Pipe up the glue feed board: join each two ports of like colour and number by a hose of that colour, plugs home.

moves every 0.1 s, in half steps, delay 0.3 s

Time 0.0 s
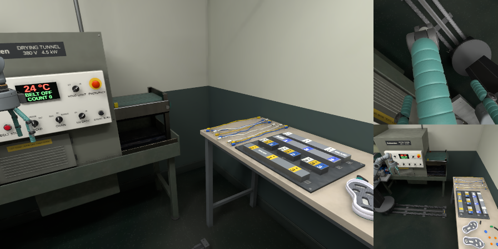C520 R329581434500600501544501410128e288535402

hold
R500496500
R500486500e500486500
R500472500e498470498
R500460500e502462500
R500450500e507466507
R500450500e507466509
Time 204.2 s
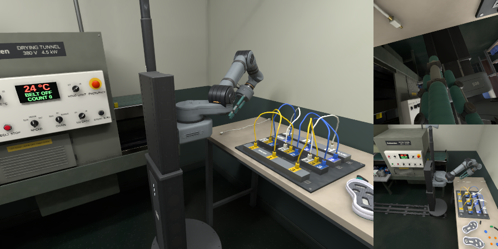C520 R561602555438570463574535443030e576520538

R507518539520468520500
R503508514509488507500
hold
hold
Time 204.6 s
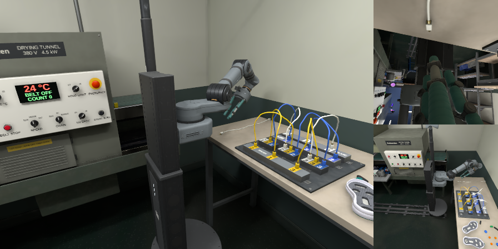C520 R562607568439565455578561482030e577532556

R506514519513480513500
R509532535524458528500
R503548536529452535500
R498554524529456537500
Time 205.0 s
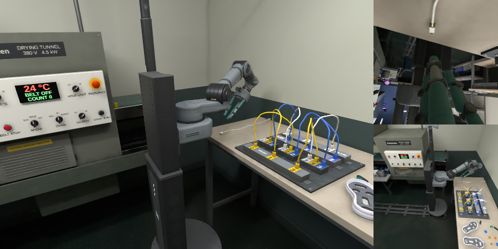C520 R562608568439565455577563487029e577534558

R493554505525464532500
R492550497520472526500
R492538495512480519500
R494524495507490511500
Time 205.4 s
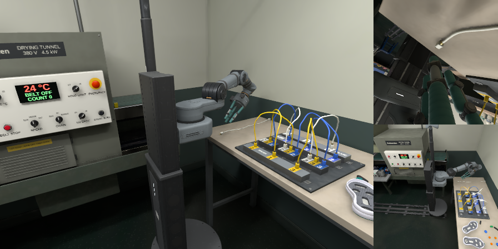C520 R563618575439559447556579524029e576548569

R498510498506496505500
R500502498
hold
hold
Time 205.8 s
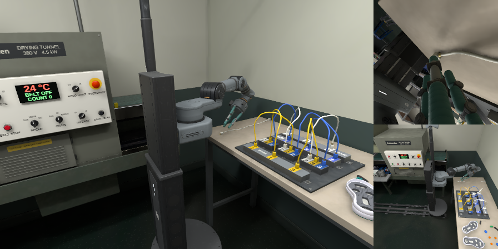C520 R561625574439556444542583537030e575557573

hold
hold
R489508489500498500497
R474516478498496500500
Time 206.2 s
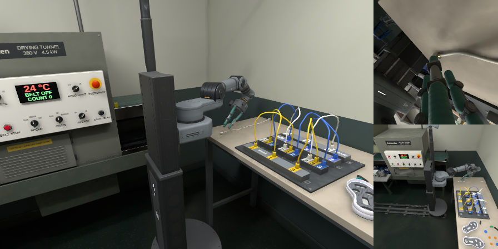C520 R561625574439556445542583538030e575556572

R468518471e494484481
R470518473500498500500
R480522480
R489524491
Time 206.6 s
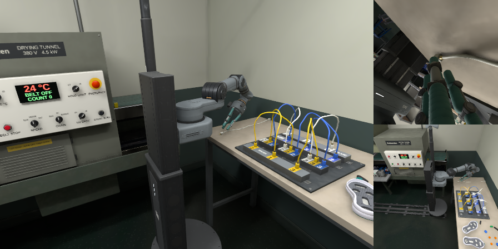C520 R557627570440556443541583538026e574555572

R496518498
hold
R500500500
hold
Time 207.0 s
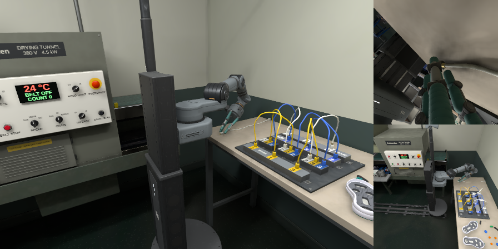C520 R553632567440556443541583538026e574554569

R500500500500500500494
R500502500
R500504500500500500490
hold
R500500500500500498482
